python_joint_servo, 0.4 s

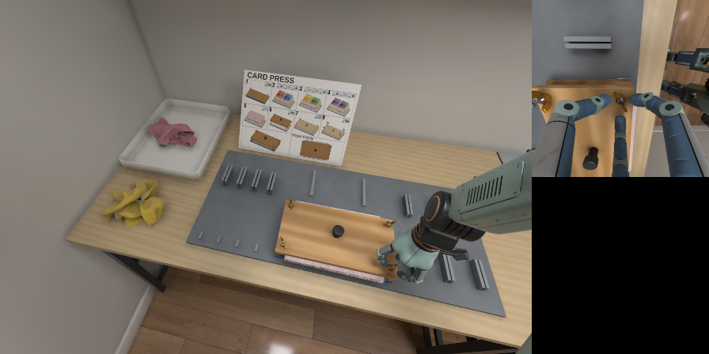R joints 8 19 134 2 21 -160, 330 -49 100, 0 0 -100, -87 49 0, 33, tips 0 -24 146, 21 13 147, -22 13 147. Torso joints 293. Base. Camera 44 227 738, 60 14 -79, 23 -97 0
arm.servo_j([0.138, 0.333, 2.334, 0.040, 0.361, -2.800])
arm.gripper.move(0.033)
arm.move_thumb(0.000, -0.024, 0.146)
arm.move_index(0.021, 0.013, 0.147)
arm.move_middle(-0.022, 0.013, 0.147)
torso.move(0.293)
base.move(0.000, 0.000, 0.000)

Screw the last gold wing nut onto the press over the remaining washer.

arm.servo_j([0.138, 0.378, 2.337, 0.045, 0.313, -2.813])
arm.move_thumb(0.000, -0.025, 0.146)
arm.move_middle(-0.021, 0.012, 0.147)
